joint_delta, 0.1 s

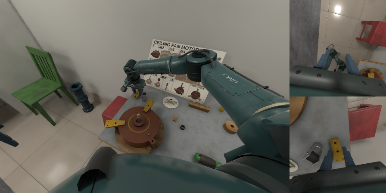R joints 85 16 -108 61 -97 71 -89, 599 -141 26, 15 -14 -98, 67 74 0, 30. L joints 132 80 -127 129 -82 89 -89, 331 328 181, 0 0 -100, 70 -71 1, 46. Torso joints 400. Base. Head -18 46. Camera 106 -26 509, 66 -22 -72, -32 -95 0

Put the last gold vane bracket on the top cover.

R543518511558514548567471 L500501500501500500500500 B500500500
